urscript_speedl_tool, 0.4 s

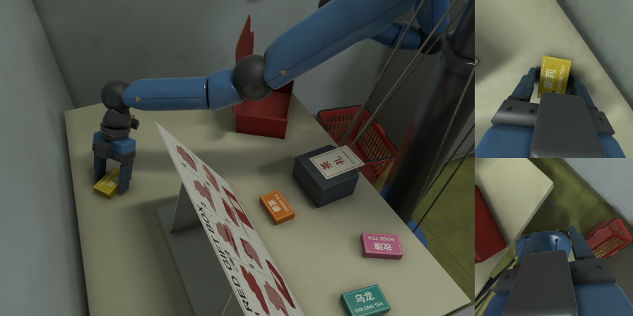R 213 697 1143, -32 94 11, 32 0 95, 61. L -320 718 617, -20 91 -37, -88 0 47, 69. Base. Camera 1537, 0 72 70, 100 0 0

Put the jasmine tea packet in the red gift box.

speedl(in_tool([0.000, 0.000, 0.000, 0.00, 0.00, 0.00]), a=5) # right
rq_move(91) # right
speedl(in_tool([0.000, 0.001, 0.002, 0.00, 0.00, 0.00]), a=5) # left
rq_move(84) # left
set_base([0.000, 0.000, 0.000])
